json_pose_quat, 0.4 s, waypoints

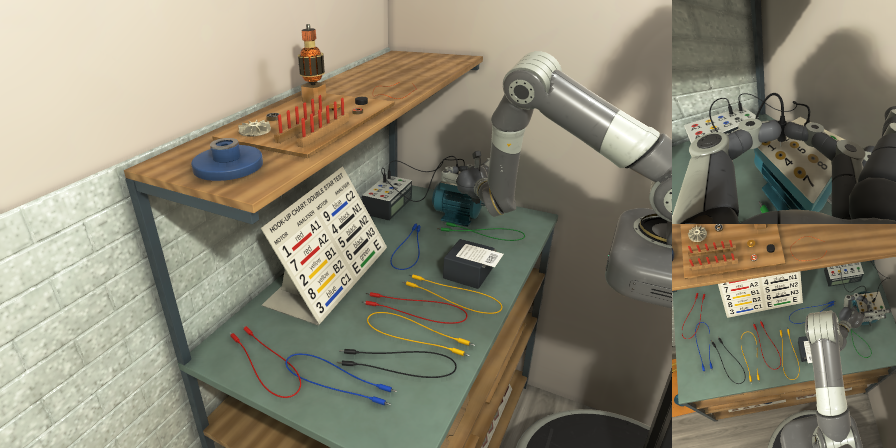R 657 -336 202, 68 -73 -7, -73 -69 -1, 3, tips 0 -16 159, 30 126 156, 0 10 161, -30 123 158. Base. Camera 160 1200 910, 47 -73 -49, -86 -51 -6
{"arm": {"position": [0.657, -0.336, 0.202], "rotation": [0.267, 0.672, -0.293, 0.626], "gripper": 0.003, "thumb": [0.000, -0.016, 0.159], "index": [0.030, 0.126, 0.156], "middle": [0.000, 0.010, 0.161], "ring": [-0.030, 0.123, 0.158]}, "base": [0.000, 0.000, 0.000]}

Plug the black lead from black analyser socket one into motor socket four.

{"arm": {"position": [0.655, -0.334, 0.187], "rotation": [0.266, 0.673, -0.291, 0.626], "gripper": 0.000, "thumb": [0.000, 0.002, 0.147], "index": [0.030, 0.125, 0.156], "middle": [0.000, -0.015, 0.142], "ring": [-0.030, 0.126, 0.155]}}
